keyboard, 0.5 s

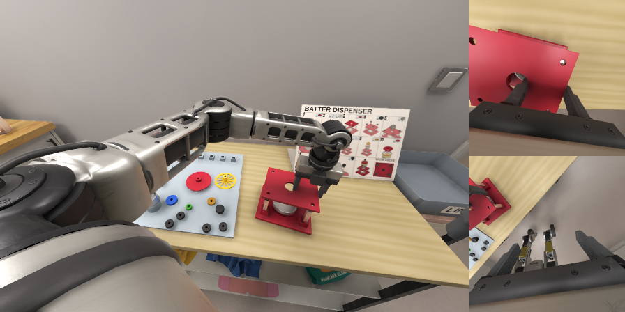R 338 201 60, 0 100 0, 78 0 -63, 110. L 237 407 322, 0 100 0, 95 0 -32, 65. Base. Head 39 39. Camera 530, 0 63 78, 100 0 0

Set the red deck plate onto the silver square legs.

L> f20 x11
